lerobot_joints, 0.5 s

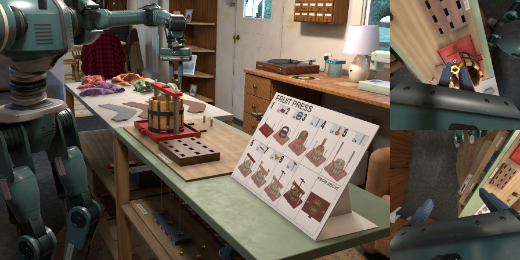R joints -23 135 52 99 -46 99 -138, 382 -249 520, 0 0 -100, 0 100 0, 110. L joints 99 65 -100 111 -88 86 -30, 421 300 251, 0 0 -100, -97 -24 0, 19. Torso joints 485. Base. Camera 1194 -1125 519, -42 86 -28, 90 44 1
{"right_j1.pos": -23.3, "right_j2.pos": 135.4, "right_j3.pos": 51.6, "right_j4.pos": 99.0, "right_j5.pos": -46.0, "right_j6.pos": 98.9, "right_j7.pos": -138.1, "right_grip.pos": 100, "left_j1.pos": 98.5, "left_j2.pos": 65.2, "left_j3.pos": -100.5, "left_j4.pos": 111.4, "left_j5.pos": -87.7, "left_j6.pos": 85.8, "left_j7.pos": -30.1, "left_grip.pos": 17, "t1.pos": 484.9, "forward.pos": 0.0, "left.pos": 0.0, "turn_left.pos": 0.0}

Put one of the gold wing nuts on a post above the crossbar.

{"right_j1.pos": -23.3, "right_j2.pos": 135.4, "right_j3.pos": 51.6, "right_j4.pos": 99.0, "right_j5.pos": -46.0, "right_j6.pos": 98.9, "right_j7.pos": -138.1, "right_grip.pos": 100, "left_j1.pos": 98.1, "left_j2.pos": 65.2, "left_j3.pos": -100.6, "left_j4.pos": 111.4, "left_j5.pos": -88.1, "left_j6.pos": 85.3, "left_j7.pos": -30.0, "left_grip.pos": 0, "t1.pos": 484.9, "forward.pos": 0.2, "left.pos": -0.2, "turn_left.pos": 0.0}
